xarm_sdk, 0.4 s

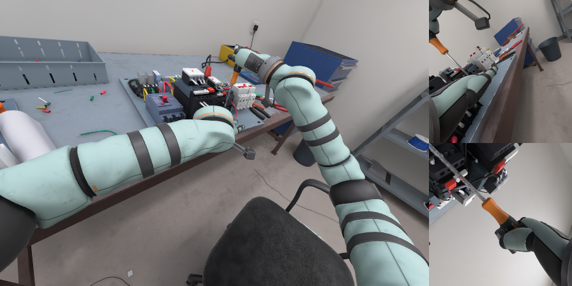R 770 -347 229, 94 -32 6, 31 94 16, 0, tips 31 65 77, 15 33 53, 5 34 54. L 621 -300 7, 10 -32 -94, -76 58 -28, 25, tips 47 -87 63, 22 -121 81, 3 -129 86. Base. Head -28 15. Camera 344 -46 317, 61 -45 -65, -41 -88 23
right.set_servo_cartesian([769.6, -347.2, 228.9, 71.1, 80.1, 52.5])
right.set_gripper_position(0)
right.move_thumb(30.6, 65.3, 77.2)
right.move_index(14.7, 32.6, 52.6)
right.move_middle(5.3, 34.0, 53.8)
left.set_servo_cartesian([620.9, -300.4, 7.3, -163.4, -10.6, -130.7])
left.set_gripper_position(264)
left.move_thumb(46.9, -87.0, 62.8)
left.move_index(22.2, -120.6, 81.2)
left.move_middle(3.2, -128.7, 86.1)
base.move(0.0, 0.0, 0.0)
head.move(-28.1, 15.0)

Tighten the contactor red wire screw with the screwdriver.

right.set_servo_cartesian([754.7, -367.0, 224.7, 66.6, 80.1, 19.2])
right.move_thumb(28.8, 69.4, 72.9)
right.move_index(15.9, 37.6, 46.5)
right.move_middle(6.1, 38.1, 49.4)
left.set_servo_cartesian([621.8, -300.4, 6.5, -163.4, -10.7, -130.7])
left.move_thumb(47.4, -87.1, 62.8)
left.move_index(22.1, -120.5, 80.8)
left.move_middle(3.2, -128.9, 85.9)
base.move(0.0, -0.1, 0.0)
head.move(-28.0, 15.1)
